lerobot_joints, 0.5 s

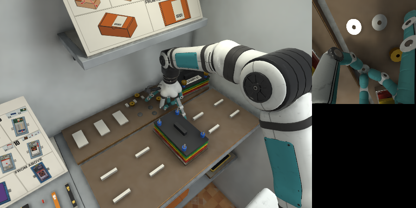R joints 10 31 87 0 62 63, 645 -105 28, 0 0 -100, 29 -96 0, 18, tips 0 -17 132, 103 -34 137, 9 14 133, -10 14 133, -103 -34 137. Torso joints 534. Base. Camera 186 309 648, 57 -42 -70, -60 -80 -1
{"j1.pos": 10.2, "j2.pos": 31.1, "j3.pos": 86.5, "j4.pos": -0.1, "j5.pos": 62.2, "j6.pos": 62.7, "grip.pos": 11, "thumb_x.pos": 0.0, "thumb_y.pos": -17.2, "thumb_z.pos": 132.3, "index_x.pos": 103.3, "index_y.pos": -33.6, "index_z.pos": 137.3, "middle_x.pos": 9.3, "middle_y.pos": 13.6, "middle_z.pos": 132.5, "ring_x.pos": -10.0, "ring_y.pos": 13.6, "ring_z.pos": 132.6, "little_x.pos": -103.5, "little_y.pos": -33.7, "little_z.pos": 137.0, "t1.pos": 534.3, "forward.pos": 0.0, "left.pos": 0.0, "turn_left.pos": 0.0}

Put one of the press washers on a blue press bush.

{"j1.pos": 11.3, "j2.pos": 17.1, "j3.pos": 97.7, "j4.pos": 2.5, "j5.pos": 60.3, "j6.pos": 60.4, "grip.pos": 2, "thumb_x.pos": 0.0, "thumb_y.pos": -14.0, "thumb_z.pos": 130.1, "index_x.pos": 100.6, "index_y.pos": -31.8, "index_z.pos": 139.4, "middle_x.pos": 7.5, "middle_y.pos": 10.6, "middle_z.pos": 130.4, "ring_x.pos": -7.7, "ring_y.pos": 10.8, "ring_z.pos": 130.4, "little_x.pos": -94.8, "little_y.pos": -30.5, "little_z.pos": 142.5, "t1.pos": 534.4, "forward.pos": -0.1, "left.pos": -0.1, "turn_left.pos": 0.0}
